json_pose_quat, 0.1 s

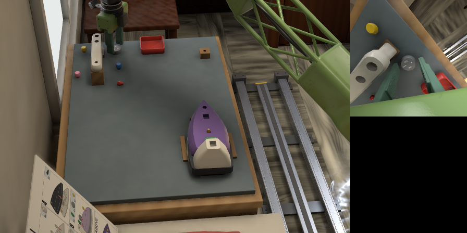R 1079 -207 28, 0 0 -100, 16 -99 0, 48. Base. Camera 70 962 1054, 42 -63 -65, -83 -55 0
{"arm": {"position": [1.079, -0.207, 0.028], "rotation": [0.002, -0.997, -0.078, 0.002], "gripper": 0.048}, "base": [0.000, 0.000, 0.000]}

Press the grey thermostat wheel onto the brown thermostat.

{"arm": {"position": [1.079, -0.206, 0.018], "rotation": [-0.003, -0.997, -0.073, 0.001]}}
